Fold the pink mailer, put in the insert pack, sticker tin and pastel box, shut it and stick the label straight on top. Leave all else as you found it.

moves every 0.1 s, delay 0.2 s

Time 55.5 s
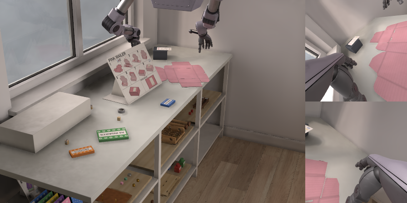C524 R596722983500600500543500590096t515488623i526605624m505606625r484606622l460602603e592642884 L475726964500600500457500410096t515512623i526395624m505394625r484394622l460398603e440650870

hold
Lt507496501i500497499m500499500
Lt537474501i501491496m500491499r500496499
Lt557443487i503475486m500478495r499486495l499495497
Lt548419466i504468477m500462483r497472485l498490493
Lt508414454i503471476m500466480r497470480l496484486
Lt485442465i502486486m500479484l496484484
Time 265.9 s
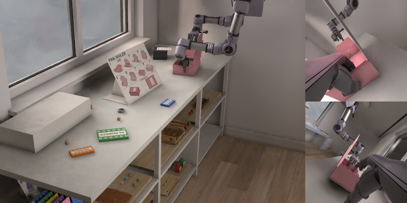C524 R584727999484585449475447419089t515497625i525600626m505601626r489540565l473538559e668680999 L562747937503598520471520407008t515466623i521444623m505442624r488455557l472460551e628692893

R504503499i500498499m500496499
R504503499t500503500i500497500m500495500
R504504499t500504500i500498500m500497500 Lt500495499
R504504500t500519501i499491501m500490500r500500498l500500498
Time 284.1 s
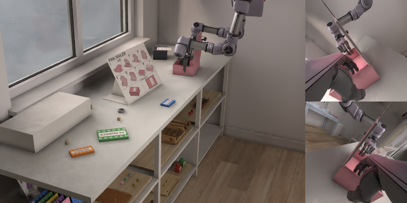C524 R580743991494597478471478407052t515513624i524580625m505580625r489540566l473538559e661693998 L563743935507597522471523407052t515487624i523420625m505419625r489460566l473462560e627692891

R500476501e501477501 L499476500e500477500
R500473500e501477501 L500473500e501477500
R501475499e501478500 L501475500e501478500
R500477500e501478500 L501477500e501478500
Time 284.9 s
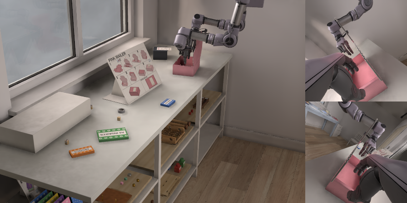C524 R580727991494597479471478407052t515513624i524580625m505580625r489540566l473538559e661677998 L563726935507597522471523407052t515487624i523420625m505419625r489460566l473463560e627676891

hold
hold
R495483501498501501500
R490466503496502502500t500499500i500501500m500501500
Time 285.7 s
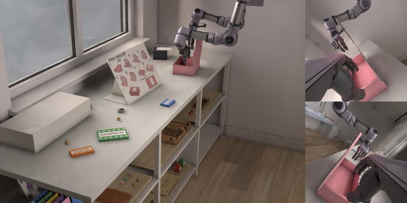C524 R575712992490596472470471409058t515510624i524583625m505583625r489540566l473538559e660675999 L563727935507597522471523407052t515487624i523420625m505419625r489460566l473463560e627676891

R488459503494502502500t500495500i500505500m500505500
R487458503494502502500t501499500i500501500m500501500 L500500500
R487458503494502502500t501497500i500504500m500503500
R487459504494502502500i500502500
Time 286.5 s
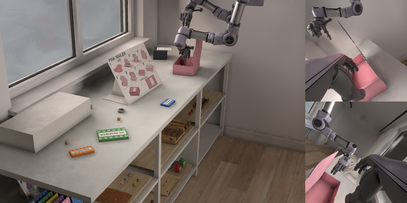C524 R564677994482589459467455417071t515504624i524590626m505590625r489540566l473538559e652670999 L563726935507597522471523407052t515487624i523420625m505419625r489460566l473462560e627676891

R487459504494502502500t500495500i500505500m500505500
R487458503494502503500t500498500i500502500m500502500
R487458503494502503500t500496500i500504500m500504500
R488462503494502502500t500494500i501506500m500506500
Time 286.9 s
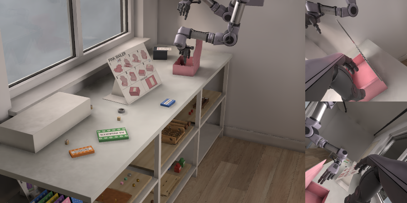C524 R558657995478585451467447422079t515500624i525594626m505594625r489540566l473538559e646665999 L563726935507597522471523407052t515487624i523420625m505419625r489460566l473463560e627676891

R492476502496501501500t500491499i501508500m500509500
R497491501t500491499i501506500m500510500
Ri500505499
hold
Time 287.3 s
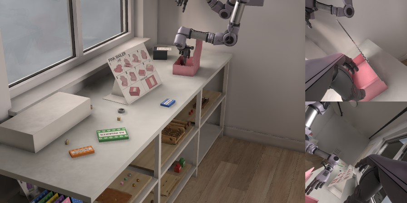C524 R555648996476582448466443425096t515491624i526603625m505603626r489540566l473538559e642662999 L563726935507597522471523407052t515487624i523420625m505419625r489460566l473462560e627676891

hold
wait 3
Rr500499502
Rr500499518l501498509
Rr500515543l500504532
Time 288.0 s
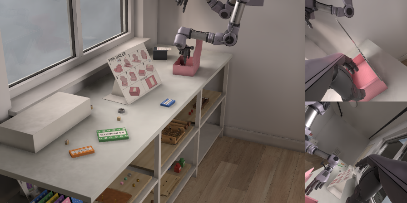C524 R556649996476582448466443425096t515488623i526606624m505607626r489539568l473537560e642662999 L563726935507597522471523407052t515487624i523420625m505419625r489460566l473462560e627676891

Rr497547552l494532547
Rr495559534l487564531
Rr496544510l489554510
Rr498520499l494529496
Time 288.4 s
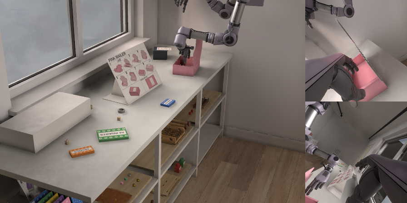C524 R556649996476582448466443425096t515488623i526606624m505607626r486581623l467570609e642662999 L563726935507597522471523407052t515487624i523420625m505419625r489460566l473463560e627676891

Rr499511498l498508497
Rl499504498 L499500495499498500500t500502500i500497500m500498500
Rl499503499 L495500482498493499500t500503500m500497500
L492500468497488499500t500502500m500499500
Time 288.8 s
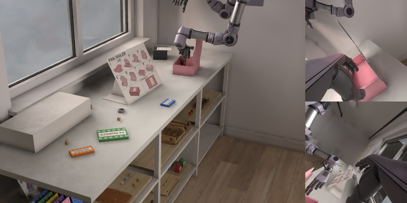C524 R556649996476582448466443425096t515488623i526606624m505607626r484605622l461599605e642662999 L563726934507597521472522407053t515487624i524419625m505419625r489460566l473462560e627676891

Rr500501500 L491500461497486499500t500504500i500496500m500496500
L491500461497486499500t500502500i500498500m500498500
L491500463497486498500t500505500i500496500m500495500
L490499462497486498500t500502500i500499500m500499500
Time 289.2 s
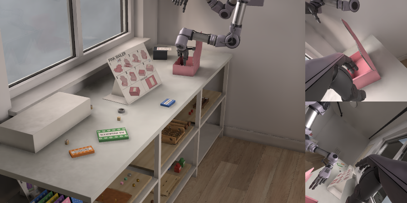C524 R556649996476582448466443425096t515488623i526606624m505607626r484606621l460602603e642662999 L559726920505598518489519402061t515491624i524415625m505415625r489460566l473462560e630676877

L490500462497486498500t500504500i500496500m500496500
L490500462496486499500t500502500i500498500m500499500
L491500462496486499500t500505500i500496500m500496500
L491500462497486499500t500502500i500499500m500499500
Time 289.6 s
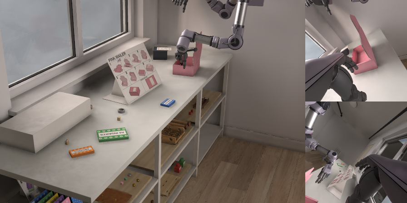C524 R556649996476582448466443425096t515488623i526606624m505607626r484607621l460602603e642662999 L555726904504599514510514401068t515494624i524412625m505412625r489460566l473462560e631674861

L490500462497486499500t500504500i500496500m500496500
L490500462497486498500t500501500i500498500m500498500
L490500463496486498500t500504500i500495500m500495500
L490500461496485499500t500502500i500499500m500498500
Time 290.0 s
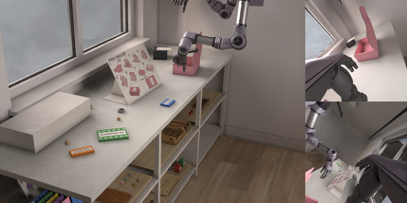C524 R556649996476582448466443425096t515488623i526606624m505607626r484607621l460602603e642662999 L551726889504599511530509405075t515498624i525408625m505408625r489460566l473462560e632670847

L491500462496486499500t500505500i500496500m500496500
L491500462497486499500t500502500i500498500m500498500
L490500463497486499500t500504500i500495500m500495500
L491500467497488499500t500506500i500496501m500493500
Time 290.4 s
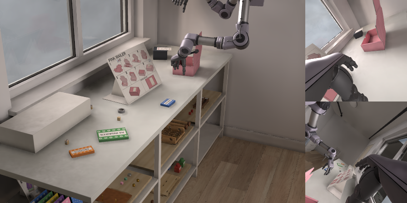C524 R556649996476582448466443425096t515488623i526606624m505607626r484607621l460602603e642662999 L547726873505600507549503413084t515503624i525404625m505404625r489460566l473462560e633664835

L495500479498492499500t501509499i501494500m500491500
Li501494499m500493500
hold
hold
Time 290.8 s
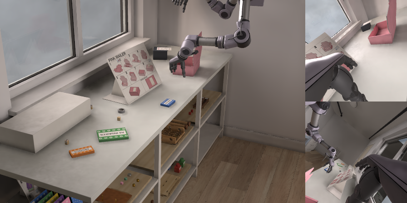C524 R556649996476582448466443425096t515488623i526606624m505607626r484607621l460602603e642662999 L545726863506600505559501419096t515511623i526397625m505395625r489460566l473462560e632660829

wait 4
Li500499500
Lt500503499i501495498m500498499r500500501
Lt500512495i502486493m500490495r500500513l500501506
Lt500519490i502478485m500485491r499475541l499492529
Lt500521486i503479483m500479484r494429542l492457544
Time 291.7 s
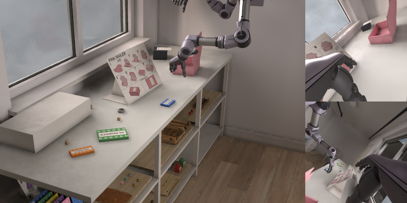C524 R556649996476582448466443425096t515488623i526606624m505607626r484607621l460602603e642662999 L545726864505600505559501419096t515514622i526392624m505392625r489460567l473463560e633660829

Lt500514489i502487488m500486488r492413518l483416517
Lt500507493i501493492m500489490r495442497l484427493
Lr497473489
Lr499489494l498491490
